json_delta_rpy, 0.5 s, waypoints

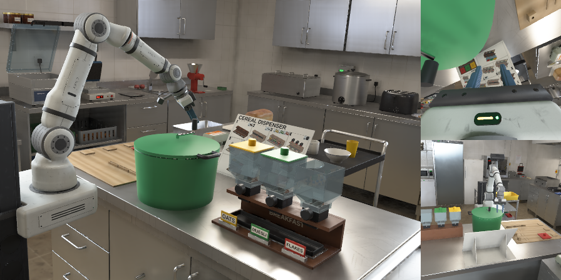R 640 -137 280, 48 -21 -85, 54 83 10, 42. Base. Camera -748 -1238 641, 78 57 -25, 60 -80 5

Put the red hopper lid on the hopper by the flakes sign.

{"arm": {"position": {"x": 53.7, "y": 175.2, "z": -71.7}, "rotation": {"roll": -2.7, "pitch": -3.1, "yaw": 15.2}}, "base": {"forward": -0.2, "left": 0.0, "turn_left": 0.0}}
